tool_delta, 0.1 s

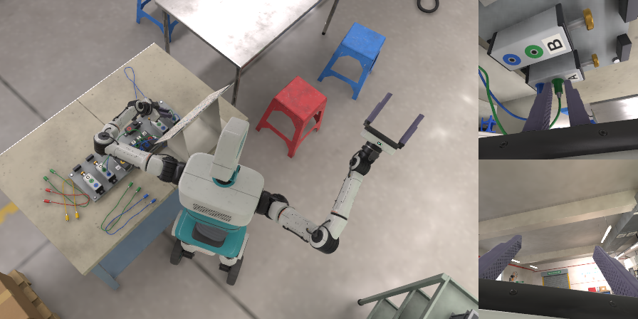R 702 1134 782, 47 -63 62, 87 23 -43, 128. L -192 1916 1185, 55 76 35, -56 2 83, 22. Base. Camera 1995, 9 90 43, 99 -10 0

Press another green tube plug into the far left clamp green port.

R500500500 L500500500500500500505
